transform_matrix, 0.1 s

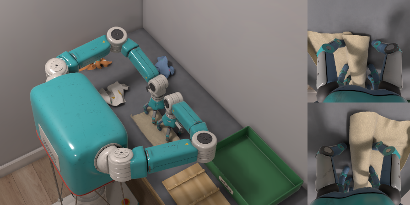R 418 -89 13, -3 1 -100, -67 75 3, 77, tips 0 -45 123, 45 0 123, 0 45 123, -45 0 123. L 420 28 12, -3 -1 -100, 75 66 -3, 79, tips 0 47 123, 46 0 123, 0 -46 123, -47 0 123. Base. Camera -270 -937 1484, 37 53 -76, 83 -55 2
right matrix: -0.746 -0.665 -0.028 0.418 -0.666 0.746 0.013 -0.089 0.012 0.029 -1.000 0.013; gripper: 0.077; thumb: 0.000 -0.045 0.123; index: 0.045 0.000 0.123; middle: 0.000 0.045 0.123; ring: -0.045 0.000 0.123
left matrix: -0.659 0.752 -0.027 0.420 0.752 0.659 -0.009 0.028 0.011 -0.026 -1.000 0.012; gripper: 0.079; thumb: 0.000 0.047 0.123; index: 0.046 0.000 0.123; middle: 0.000 -0.046 0.123; ring: -0.047 0.000 0.123
base: 0.000 0.000 0.000

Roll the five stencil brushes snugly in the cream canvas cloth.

right matrix: -0.745 -0.666 -0.034 0.417 -0.667 0.745 0.014 -0.088 0.016 0.033 -0.999 0.011; gripper: 0.064; thumb: 0.000 -0.036 0.123; index: 0.036 0.000 0.123; middle: 0.000 0.036 0.123; ring: -0.036 0.000 0.123
left matrix: -0.658 0.752 -0.029 0.420 0.753 0.658 -0.008 0.028 0.013 -0.027 -1.000 0.011; gripper: 0.066; thumb: 0.000 0.038 0.123; index: 0.037 0.000 0.123; middle: 0.000 -0.036 0.123; ring: -0.037 0.000 0.123
